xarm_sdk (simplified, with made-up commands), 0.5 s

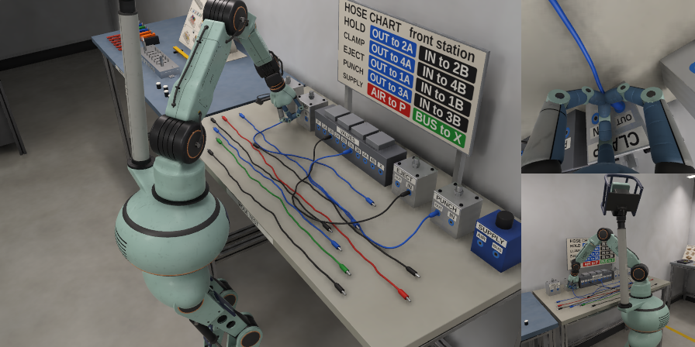R 506 270 38, 38 -3 -93, 84 42 33, 2, tips 0 -11 132, 9 -2 131, -5 -3 132. Base. Camera -403 -1275 1004, 36 75 -56, 88 -48 -7
arm.set_servo_cartesian([505.5, 269.7, 38.5, 160.3, 10.4, 112.8])
arm.set_gripper_position(10)
arm.move_thumb(0.0, -10.7, 131.6)
arm.move_index(9.4, -2.5, 130.9)
arm.move_middle(-5.0, -3.3, 131.6)
base.move(0.0, 0.0, 0.0)

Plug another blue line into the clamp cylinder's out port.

arm.set_servo_cartesian([522.3, 269.5, 35.4, 161.3, 9.9, 113.9])
arm.set_gripper_position(141)
arm.move_thumb(0.0, 13.6, 112.6)
arm.move_index(-19.1, -10.7, 101.7)
arm.move_middle(20.3, -11.8, 101.0)
base.move(0.1, 0.0, 0.0)
